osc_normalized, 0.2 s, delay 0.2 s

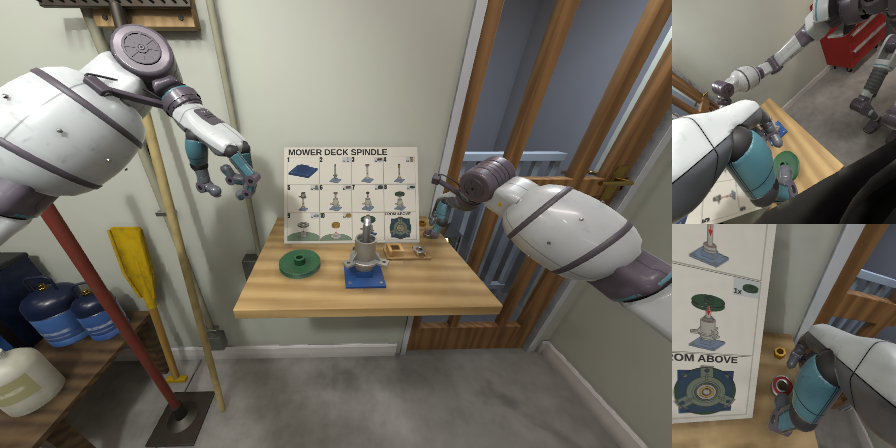R 890 -343 23, 10 25 -96, 91 -40 -1, 30, tips 24 24 134, 25 93 135, 9 54 93. L 697 187 219, 1 0 -100, 28 96 1, 20, tips 24 -30 133, 25 -86 135, 9 -54 92. Camera 268 -4 381, 88 -4 -47, -5 -100 0

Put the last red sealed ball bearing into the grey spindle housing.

[0.008, 0.007, -0.076, 0.000, 0.000, 0.000, 0.50, 0.000, 0.000, 0.000, 0.000, 0.000, 0.000, 0.000, 0.000, 0.000, 0.001, 0.000, 0.000, 0.000, 0.000, 0.000, 0.67, 0.000, 0.000, 0.000, 0.000, 0.000, 0.000, 0.000, 0.000, 0.000]
